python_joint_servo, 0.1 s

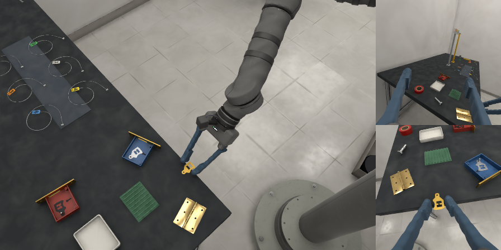R joints 81 27 -114 95 -149 32 46, 605 16 13, 47 52 -72, 74 -67 0, 32. L joints 36 99 -67 137 118 42 119, 506 362 273, 97 -24 -7, -24 -97 -1, 124. Camera 582 325 799, 6 -48 -87, -99 -12 0
right.servo_j([1.409, 0.476, -1.988, 1.662, -2.604, 0.551, 0.802])
right.gripper.move(0.032)
left.servo_j([0.635, 1.724, -1.177, 2.393, 2.068, 0.735, 2.070])
left.gripper.move(0.124)

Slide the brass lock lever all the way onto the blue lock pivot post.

right.servo_j([1.409, 0.477, -1.987, 1.663, -2.607, 0.553, 0.803])
right.gripper.move(0.019)
